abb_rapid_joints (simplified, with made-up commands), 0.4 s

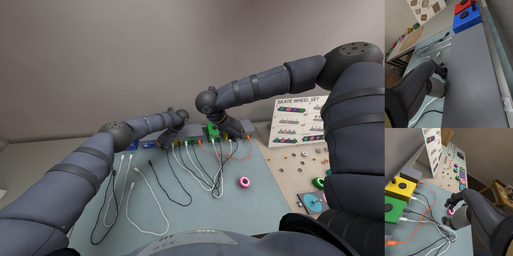R joints 107 28 -119 111 -85 102 2, 433 -200 235, 6 -2 -100, -23 -97 0, 25, tips 15 27 125, 24 67 125, 6 67 125, -10 41 66, -22 40 59. L joints 72 -2 -108 45 -101 102 -11, 543 91 47, 4 1 -100, 45 -89 0, 3, tips 9 -45 121, 26 -60 127, 5 -65 127, -10 -42 56, -22 -42 51. Torso joints 773. Base. Head -7 50. Camera 117 -8 681, 64 -8 -76, -12 -99 0
T_ROB_R: MoveAbsJ [107.2,27.9,-119.4,111.4,-84.6,102.5,2.3], v10, fine, tool0;
T_ROB_R: g_MoveTo 25.3;
T_ROB_R: Set_thumb [14.9,26.5,124.5];
T_ROB_R: Set_index [23.8,66.5,125.3];
T_ROB_R: Set_middle [6.5,67.1,124.9];
T_ROB_R: Set_ring [-9.8,40.6,65.9];
T_ROB_R: Set_little [-21.8,39.5,59.3];
T_ROB_L: MoveAbsJ [72.1,-2.3,-107.8,45.1,-100.6,101.5,-11.0], v10, fine, tool0;
T_ROB_L: g_MoveTo 3.2;
T_ROB_L: Set_thumb [8.5,-44.5,121.3];
T_ROB_L: Set_index [25.9,-60.4,127.2];
T_ROB_L: Set_middle [5.4,-65.0,127.2];
T_ROB_L: Set_ring [-10.0,-42.4,56.0];
T_ROB_L: Set_little [-21.7,-41.7,51.3];
Set_torso [773.5];
Set_base [0.0,0.0,0.0];
Set_head [-6.9,49.9];

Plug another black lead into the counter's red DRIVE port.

T_ROB_R: MoveAbsJ [107.2,27.8,-119.3,111.2,-84.5,102.5,2.2], v20, fine, tool0;
T_ROB_R: g_MoveTo 25.4;
T_ROB_R: Set_thumb [14.8,26.7,124.5];
T_ROB_R: Set_index [23.8,67.3,125.1];
T_ROB_R: Set_ring [-9.9,40.6,65.5];
T_ROB_R: Set_little [-21.6,39.5,59.3];
T_ROB_L: MoveAbsJ [73.7,1.5,-109.4,55.7,-102.9,100.4,-11.4], v150, fine, tool0;
T_ROB_L: g_MoveTo 0.0;
T_ROB_L: Set_thumb [17.0,-54.4,117.5];
T_ROB_L: Set_index [22.2,-46.1,122.4];
T_ROB_L: Set_middle [5.7,-50.4,121.6];
T_ROB_L: Set_ring [-10.1,-42.7,55.7];
T_ROB_L: Set_little [-21.1,-40.8,52.0];
Set_base [0.7,0.0,-0.1];
